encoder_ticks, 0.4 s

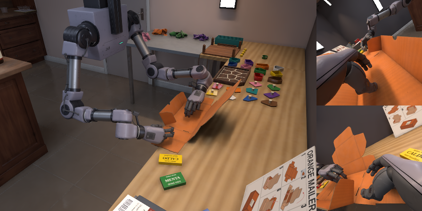R joints -2 23 104 78 -49 20, 504 -199 868, 8 92 -38, 100 -9 0, 48, tips 15 15 124, 23 78 125, 5 78 125, -11 40 65, -27 38 59. L joints 33 -10 72 48 -98 -77, 549 11 848, -1 -33 -94, 5 94 -33, 46, tips 15 -17 124, 23 -78 125, 5 -78 125, -11 -40 66, -27 -38 59. Torso joints 439. Base. Camera 900 -1032 1551, -40 76 -51, 89 46 0
2029,2311,3234,2935,1487,2272,48,15,15,124,23,78,125,5,78,125,-11,40,65,-27,38,59,2424,1932,2870,2599,931,1170,46,15,-17,124,23,-78,125,5,-78,125,-11,-40,66,-27,-38,59,439,0,0,2048

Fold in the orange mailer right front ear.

2196,2286,3037,2934,1472,2234,47,15,16,125,23,78,125,5,78,125,-11,40,66,-27,38,59,2421,1935,2861,2609,932,1162,52,16,-11,125,23,-78,125,5,-78,125,-11,-40,65,-27,-38,60,438,0,0,2048
